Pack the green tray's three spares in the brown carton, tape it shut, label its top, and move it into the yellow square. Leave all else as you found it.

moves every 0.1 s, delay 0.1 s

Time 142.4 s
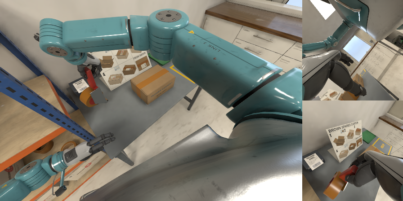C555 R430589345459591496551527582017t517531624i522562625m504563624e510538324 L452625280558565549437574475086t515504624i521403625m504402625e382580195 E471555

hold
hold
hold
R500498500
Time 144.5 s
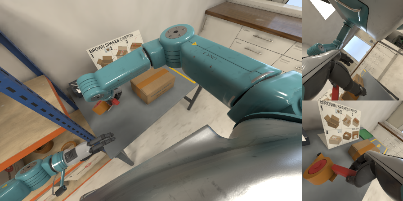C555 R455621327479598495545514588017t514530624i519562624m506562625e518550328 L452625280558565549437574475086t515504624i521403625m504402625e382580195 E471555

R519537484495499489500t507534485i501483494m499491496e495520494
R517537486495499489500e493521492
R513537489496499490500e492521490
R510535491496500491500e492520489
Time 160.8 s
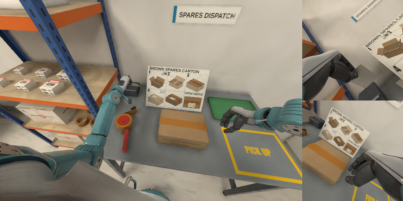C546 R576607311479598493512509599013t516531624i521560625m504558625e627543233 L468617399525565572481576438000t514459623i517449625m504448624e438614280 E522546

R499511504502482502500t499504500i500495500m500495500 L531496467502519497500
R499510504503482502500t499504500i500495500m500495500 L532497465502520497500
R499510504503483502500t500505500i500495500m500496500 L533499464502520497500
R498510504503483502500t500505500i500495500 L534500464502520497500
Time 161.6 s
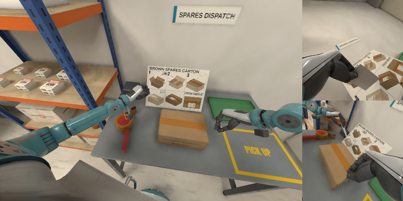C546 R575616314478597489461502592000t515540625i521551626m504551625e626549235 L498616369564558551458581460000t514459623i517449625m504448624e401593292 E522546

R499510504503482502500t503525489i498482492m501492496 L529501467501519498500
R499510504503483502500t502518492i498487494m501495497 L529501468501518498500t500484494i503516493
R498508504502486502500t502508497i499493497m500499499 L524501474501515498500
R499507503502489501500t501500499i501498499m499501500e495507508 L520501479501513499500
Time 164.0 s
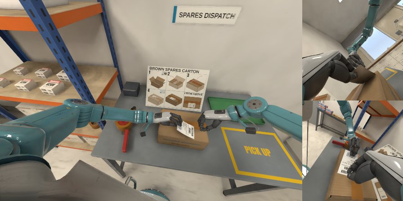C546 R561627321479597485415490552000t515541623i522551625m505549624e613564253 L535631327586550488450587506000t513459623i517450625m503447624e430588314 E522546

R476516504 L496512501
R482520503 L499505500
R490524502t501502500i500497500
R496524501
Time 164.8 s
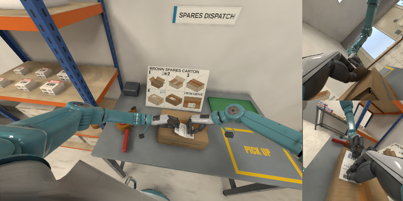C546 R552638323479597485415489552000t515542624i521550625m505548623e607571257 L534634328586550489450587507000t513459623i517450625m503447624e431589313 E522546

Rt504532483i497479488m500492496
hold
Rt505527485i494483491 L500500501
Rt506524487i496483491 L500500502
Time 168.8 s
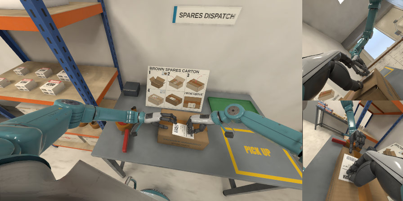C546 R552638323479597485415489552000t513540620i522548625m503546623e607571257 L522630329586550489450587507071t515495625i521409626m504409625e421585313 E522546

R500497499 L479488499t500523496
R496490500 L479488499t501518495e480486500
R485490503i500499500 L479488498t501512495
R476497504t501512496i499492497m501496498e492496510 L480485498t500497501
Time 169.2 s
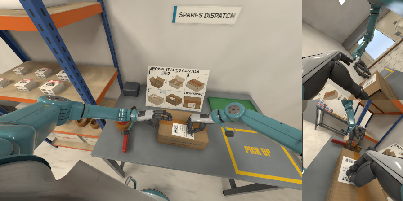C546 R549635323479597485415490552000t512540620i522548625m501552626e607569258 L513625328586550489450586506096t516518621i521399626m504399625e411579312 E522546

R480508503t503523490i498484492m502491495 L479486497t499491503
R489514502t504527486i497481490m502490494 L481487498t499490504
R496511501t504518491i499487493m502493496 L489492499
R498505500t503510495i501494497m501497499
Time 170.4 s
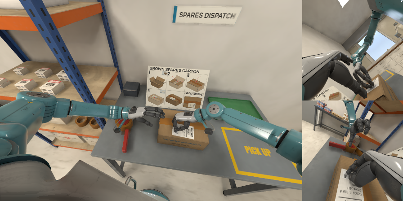C546 R534638326479597485415489552000t512540620i522548624m503548623e598571264 L506619327586550489450587507094t515507624i521399626m504399625e404574311 E522546

R509489497i500503501e509490498
R518474496t500498501e518480494
R528467495t501500501i499500500m500501500
R535472493m501500500
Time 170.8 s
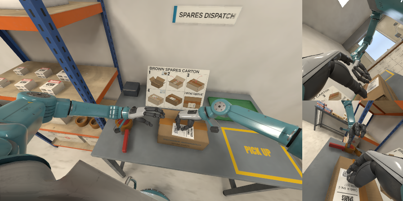C546 R540630324479597485415490552002t513534623i522551625m503551626e605565262 L506620327586550489450587506094t515507624i521399626m504399625e404574310 E522546

R541480493t501501501
R545486493t501502501
R546489492e518493482
R543491492t501503500e515492485
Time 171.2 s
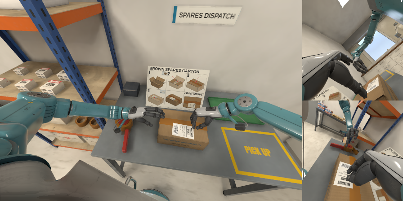C546 R559622321479597485415490552000t514535624i522550625m504551626e613562253 L506620327586550489450587506094t515507624i521399626m504399625e404574310 E522546

R527494495t501504500m500499499
Rt501504500
Rt501504501
Rt501504500
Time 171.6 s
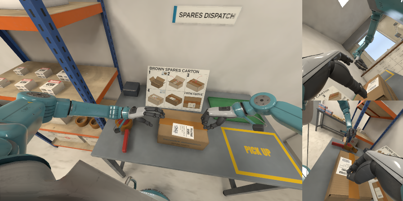C546 R566621320479597485415490552000t515540625i522551626m504550625e616561251 L506619327586550489450587506094t515507624i521399626m504399625e404574310 E522546

Ri499498499
Rt502515494i498489496m501495498
Rt502519492i498486494m501494497 B500497501
Rt502510496i499492497m500497499 B501489505
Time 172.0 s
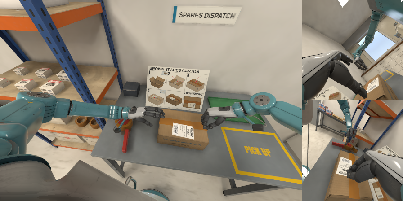C546 R566621320479597485415490552000t514543624i520550625m505548624e616561251 L506620327586550489450587506094t515507624i521399626m504399625e405574310 E522546

R501500500t501501500i501497499m500501500 B503477510
Rt501501499i501498499 B505465515
Rt501501499 B507454519
Ri500498499 B508446522
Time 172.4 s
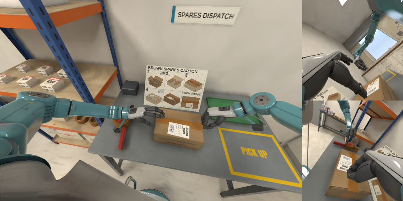C546 R566621320479597485415490552000t514541624i521550625m505550625e616561251 L506619327586550489450587506094t515507624i521399626m504399625e405574310 E522546

B508441525
B509439526
B509438526
B508440525
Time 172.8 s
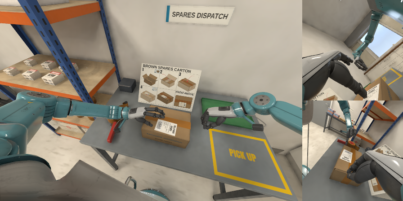C546 R566621320479597485415490552000t515541623i522550625m505549625e616561251 L506619327586550489450587507094t515507624i521399626m504399625e404574310 E522546

B508445523
B507453520
B505462516
B504472512
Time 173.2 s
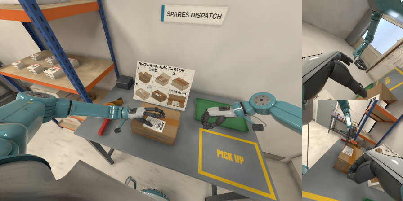C546 R565621320479597485415490552000t515541623i522550625m505549625e615561251 L505619327586550489450586506094t515507624i521399626m504399625e404574310 E522546

B502484507
hold
hold
B500500500 E499500
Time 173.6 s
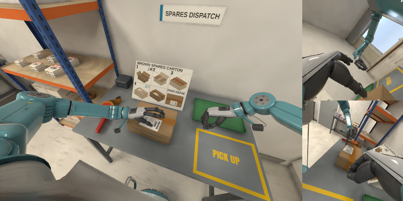C546 R566621320479597485415490552000t515541623i522550625m505549625e616561251 L506620327586550489450587506094t515507624i521399626m504399625e404574310 E522546

E486505
E458514
E427526
E406533
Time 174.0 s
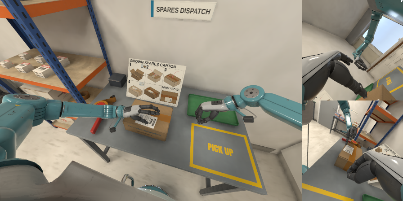C549 R552620329481597482409490539000t515541623i522550625m505549625e611560268 L491619328586550501450587499094t515507624i521399626m504399625e394573296 E514549

E404534
E423527
hold
hold
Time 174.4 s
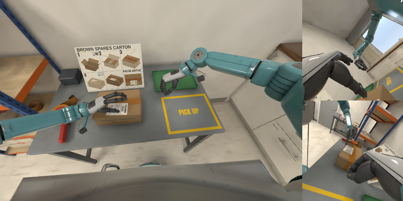C556 R515618342489597476401490505000t515541623i522550625m505549625e591557306 L458616320581550531453587482094t515507624i521399626m504399625e378571256 E493556

hold
Rt500503499
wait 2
Rt501503500i499497499
R500499496499502501500 L495500500498498500500
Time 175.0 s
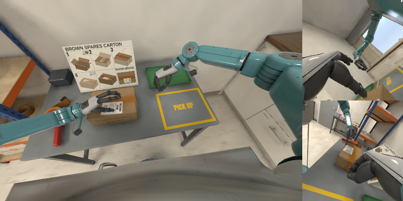C556 R512617343490597476401490503000t514541623i522550625m505550625e590557308 L456616319580550533454587481094t515507624i521399626m504399625e377571254 E492557

R500495484498508502500 L483501499492494499500
R500491473497513504500i500498499m500499500 L473502497487491499500
R501490469497516505500 L469502497485489499500
R499491469496516505500 L469502497485489499500
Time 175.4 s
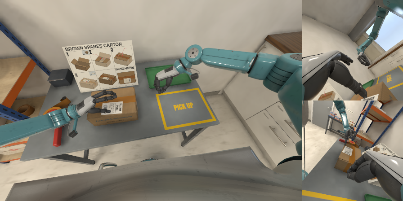C556 R512615335483595475402486516000t515541624i521551625m505550625e600556303 L448617319577554534457583465094t515507624i521399626m504399625e373567247 E492557

R496491472496516505500e524489485 L469502498486489499500
R492492476496516505500t500502499e516487490 L469502498486489499500
R487494482496515505500e508488496 L468502498485488499500
R485497488496513505500e500490502 L470502498486489499500
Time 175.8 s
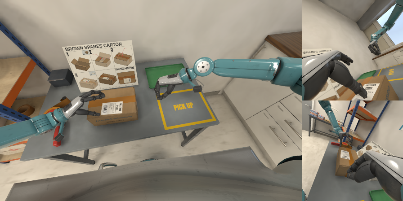C556 R509611324470592476410481540000t515541624i521551625m504549625e607551298 L435618318572560534466574441094t515507624i521399626m504399625e369561240 E492557

R487499494497510504500 L476502499489491499500
R489500498498507503500 L481501500491493499500
R490501500498505502500 L483501500491494499500
R489503501498506502500 L481502501490493499500
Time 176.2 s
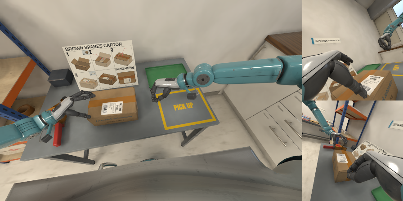C556 R503611322462590477418478552000t515541624i521551625m504549625e606549300 L424619317569564532476563426094t515507624i521399626m504399625e367557235 E492557

R487506505498510503500t501503499i499497499 L476504502488491499500
R485510509497513504500 L472506504486489499500
R485515515496516505500 L472507506485488499500
R486519519496517505500t501502499i500497499 L475508509486489499500
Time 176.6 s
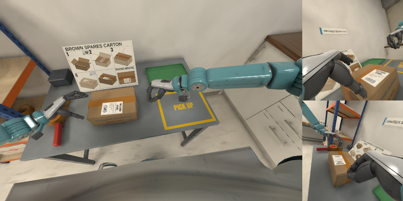C556 R497614324455587480427477565000t515541624i521551625m505549625e603560299 L414621318566569529488548413094t515507624i521399626m504399625e366554232 E492557

R488523523497518505500 L478509511487490499500
R491525524497518505500 L480511513487490499500
R493525523496518505500 L481512516486490499500
R493524522496517505500 L482514519486490500500
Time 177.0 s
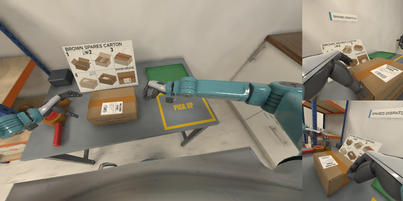C556 R492623334444582488448477582000t515541624i521550625m505549625e597578294 L405625323563573525503530405094t515507624i521399626m504399625e366553236 E492557

R492523522497516505500 L482515520486489500500
R493520518498513504500 L484513517488490499500
R497511510499508502500 L491507510493494500500
hold
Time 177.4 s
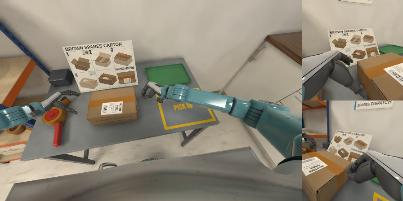C556 R488632342437578496467478592000t515541624i521550625m505549625e591589289 L397631330561577519517511402094t515507624i521399626m504399625e368552243 E492557

L500500499500500500500
R500501500
hold
R499508500 L502508500
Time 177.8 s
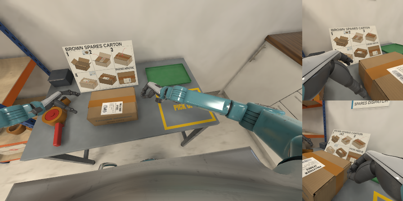C556 R488632343437578497468478592000t515541624i521550625m505549625e590590289 L397631331561577519517511402094t515507624i521399626m504399625e368552243 E492557

R496528500 L508527500
R490540499 L515540501
R483534497500499500500 L520534502500499500500
R480519497 L521520503
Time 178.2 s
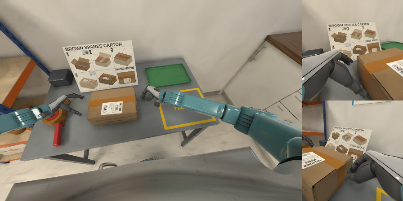C556 R486643342437578497468478592000t515541624i521550625m505549625e583596286 L402643331561577519517511402094t515507624i521399626m504399625e371562246 E492557

R482508497 L519508503
R487499498 L514499502
R493489498t500503499e499497504 L508488501
R496481498 L508481501t502499500i502500500m500501500
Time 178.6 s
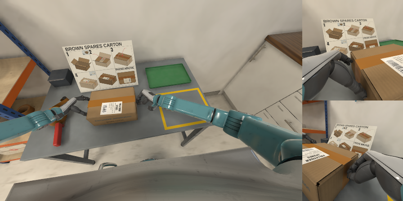C556 R480646342438578497468478592000t514539624i521548624m505549625e579597286 L407646331560577520518510402094t512507624i519398625m504399625e371564245 E492557

R502479499t501503499i501501501 L512480501t504494502i503503501m500503500
R509483499 L519485501t504490503i502506502m500504501
R518488500 L527490502m500503500
R525493501 L535494502t505495501i502506502m500501500
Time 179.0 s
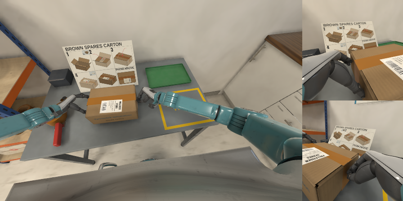C556 R485640342438579497468478592000t514538624i521547624m505549625e586594287 L413639332560577520519511402086t510501626i518399626m504402626e370563244 E492557

R531495501 L541497502i503504501
R535496501i501503501 L545498502t505500500i503502501m500499500
R539496501t501504499 L549498503t505502500m500498500
R542497502i501504501 L552498502t505503500i503500500
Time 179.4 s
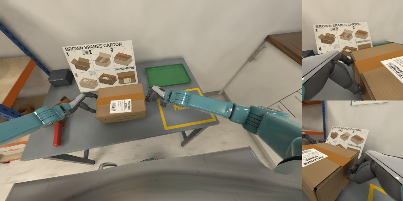C556 R499639343438579497468478592000t514538624i521546624m505549625e598587285 L426639333560578520519510402084t510500625i518401626m504402626e374573242 E492557

R543497502 L553497502t505504500i503499500m500498500
R543497502t501504498 L553497502t504504500
R543497502t501504498 L553498502501500499500
R543498502500499501500t501504498 L553498503t504500500i503500500
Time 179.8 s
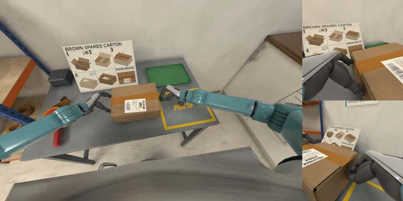C556 R521639344438578497468478592000t513537624i521545624m505549625e610577283 L449638334560578520519510402088t511503625i518400626m504400626e382585244 E492557

R544498502i501506502 L553498503t504496501i503503501m500502500
R544497503t501504499 L553497502t505494501i503505501
R544497502499499501500 L553497502t505497501i503503501m500501500
R543497502i502507502 L553497502t505500501i503502501e534520515
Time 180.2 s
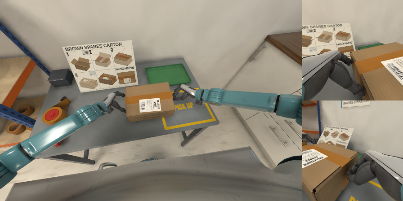C556 R539639345438578497467478592000t513536623i521544624m505549625e617564283 L466638335560578520520511402085t510501625i518401626m504401626e395596248 E492557

R543497503i502507502e509484496 L553498502t505503500i503500500m500499500e535518516
R543498503500499501500i502507502 L553497502t505504500e538517514
R543498502 L553497502500500499500t505503500e540516513
R543497502t501504499 L553497502t504499500i503500500e541513513
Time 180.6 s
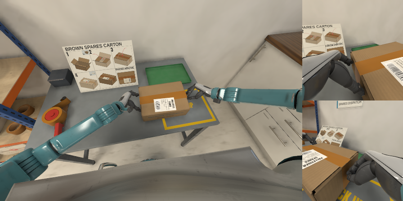C556 R561639347438578496466478592000t513536624i521544623m505549625e621558281 L489638336560578521520510403086t511503625i518404627m504401626e410603254 E492557

R542498502 L552498501t504496501i503501500m500501500e541510512
R539499503500499501500t501503499 L549498501t504495501e540507510
R535500502i502508502 L545498501t504497501i503500500e537505509
R530501502i502508502 L541500501t504500500i503497499m500499500e534503508
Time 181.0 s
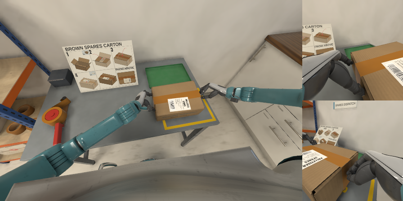C556 R577639348438578496466478591000t512536624i521544623m505549625e621558280 L505639337559578520521510403083t511501626i518405627m504401626e426607258 E492557

R526502501i502508502 L536501501t504502500e530502507
R520504501i502508502 L530502501t504503500i503496499e525501505
R511508501i502508502 L522506500t504504500i503495499m500499500e519501502
R504512501 L515511500e513501500
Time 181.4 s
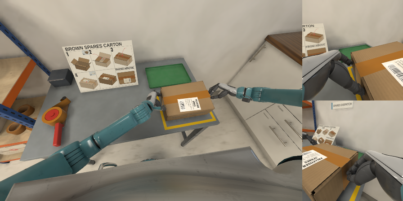C556 R589641348438578496466478591000t512536624i521544623m505549625e620561281 L517640338560578520521510403085t511503625i518405627m504400626e435607259 E492557

R499514500 L509514499t504499501i503498500e509501498
R496513500 L506512499t504494502i502503501m500502500e506501498
R495507500i502508502 L505506499t504491502i502506501m500503500
Ri502509502
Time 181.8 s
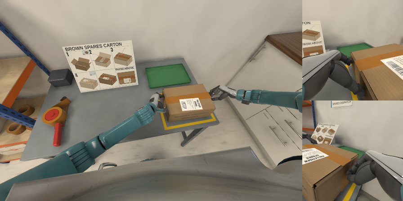C556 R591647349438579496466478591000t512536624i521544623m505549625e616565283 L519646338560577520520510403086t511502625i519401626m504402626e437608259 E492557

Rt501503499i502509502 Lt504495501i502504501m500501500
Ri502509502 Lt504499500i502502500m500499500
R497499500t501502499i503511503m500502500 L501500499t505501500
R505499502t500494500i503519504m499510501 L494500498t505504500i502499500m500496500
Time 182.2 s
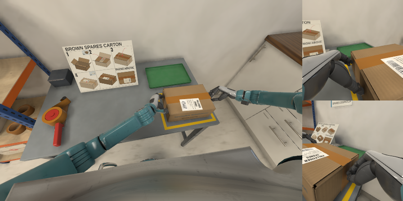C556 R591647349438578496465478591000t512536623i521544624m505549625e616565283 L519646337560577520520510403084t511500625i519401626m504402626e437608258 E492557

R512496503t500484501i503529504m500515501 L487495497t504509498i502495499m500493500
R517487503t500480501i502527502m500518501 L483486498t502511497i501493498m500493499
R518475502t501486500i500518498m500514500 L483476497m500495500
R517464500t501494500i498508498m500511500 L485464495t500504499i500497499m500498500e478494504
